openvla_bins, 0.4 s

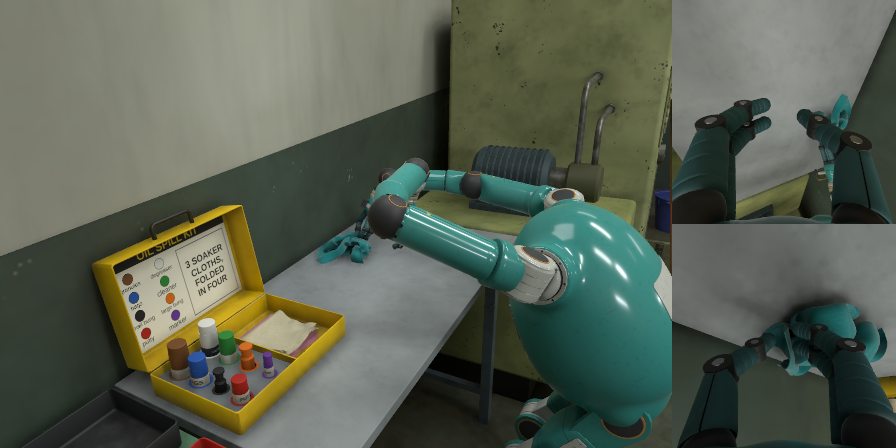R 84 41 1925, -44 87 22, 30 37 -88, 17, tips 0 -17 145, 12 17 146, -12 17 146. L 159 43 1526, -22 77 60, -81 -49 34, 28, tips 0 23 145, 12 -23 146, -12 -22 146. Base. Camera 1643, -6 -93 -37

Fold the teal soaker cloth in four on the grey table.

127 130 129 128 128 128 36 128 128 128 128 128 128 128 128 128 128 128 128 128 128 128 57 128 128 128 128 128 128 128 128 128 128 128 128
